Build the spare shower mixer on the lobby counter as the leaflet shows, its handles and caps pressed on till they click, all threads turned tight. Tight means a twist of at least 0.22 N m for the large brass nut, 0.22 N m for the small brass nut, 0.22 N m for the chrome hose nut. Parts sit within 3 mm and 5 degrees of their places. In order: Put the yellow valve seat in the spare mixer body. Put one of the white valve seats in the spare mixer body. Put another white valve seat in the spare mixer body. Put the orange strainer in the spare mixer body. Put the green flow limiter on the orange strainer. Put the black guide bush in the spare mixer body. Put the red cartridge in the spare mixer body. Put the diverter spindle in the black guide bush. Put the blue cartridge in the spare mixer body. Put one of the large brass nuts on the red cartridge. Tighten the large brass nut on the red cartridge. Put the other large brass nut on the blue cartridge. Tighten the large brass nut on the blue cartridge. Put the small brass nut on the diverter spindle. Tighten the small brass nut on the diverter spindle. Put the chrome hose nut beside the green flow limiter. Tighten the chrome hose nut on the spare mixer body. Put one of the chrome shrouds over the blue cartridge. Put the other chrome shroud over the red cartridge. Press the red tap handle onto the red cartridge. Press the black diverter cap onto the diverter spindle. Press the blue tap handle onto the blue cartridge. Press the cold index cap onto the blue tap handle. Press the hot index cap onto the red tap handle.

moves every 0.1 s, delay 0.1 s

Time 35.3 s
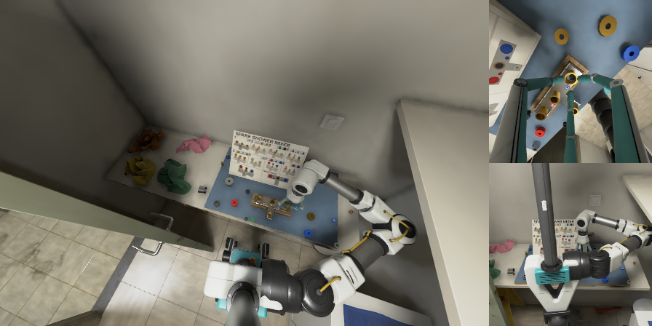C559 R559716314500600500482500402033t500478699i520512699m480512699e636658272

R523477481
R542481467
R558491455
R567500448
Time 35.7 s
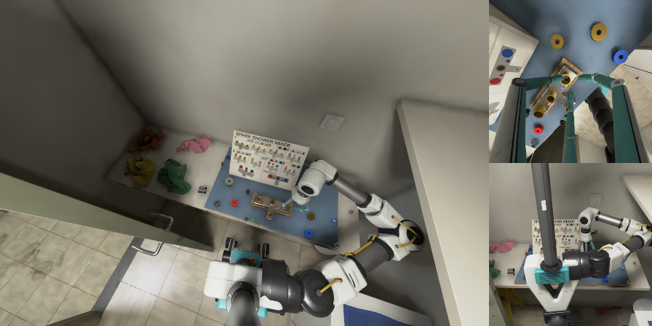C559 R568710308500600500482500402037t500475699i522513699m479513699e642655257

R571507444
R572510444
R572510443e493489372
R571511444
